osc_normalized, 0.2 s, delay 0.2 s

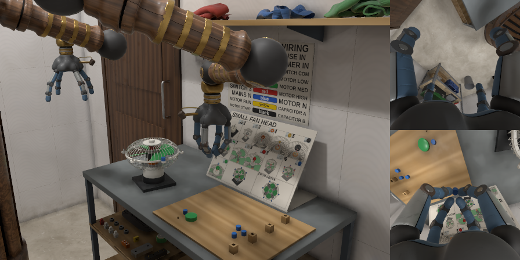R 641 -192 192, 0 0 -100, 98 21 0, 17, tips 0 -21 178, 21 2 177, 0 16 175, -16 0 175. L 562 560 325, 0 0 -100, 0 -100 0, 195, tips 0 110 179, 110 0 179, 0 -110 179, -110 0 179. Base. Camera -330 -930 634, 73 62 -28, 64 -77 -1

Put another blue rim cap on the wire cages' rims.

[0.088, 0.309, -0.013, 0.004, -0.005, -0.148, 0.98, 0.000, 0.000, 0.000, 0.000, 0.000, 0.000, 0.000, 0.000, 0.000, 0.000, 0.000, 0.000, 0.000, 0.003, -0.002, 0.000, 0.000, 0.000, -1.00, 0.000, 0.000, 0.000, 0.000, 0.000, 0.000, 0.000, 0.000, 0.000, 0.000, 0.000, 0.000, 0.000, 0.000, 0.000]
